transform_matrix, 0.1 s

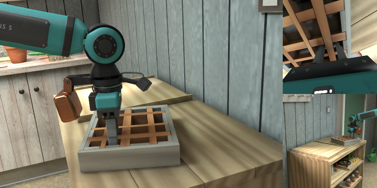R 661 -102 53, 0 0 -100, -36 -93 0, 36. Camera 514 -702 348, 34 89 -30, 92 -37 -8
matrix: 0.933 -0.361 -0.003 0.661 -0.361 -0.933 -0.002 -0.102 -0.002 0.003 -1.000 0.053; gripper: 0.036

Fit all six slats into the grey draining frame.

matrix: 0.933 -0.361 -0.002 0.662 -0.361 -0.933 -0.003 -0.102 -0.001 0.003 -1.000 0.086; gripper: 0.048
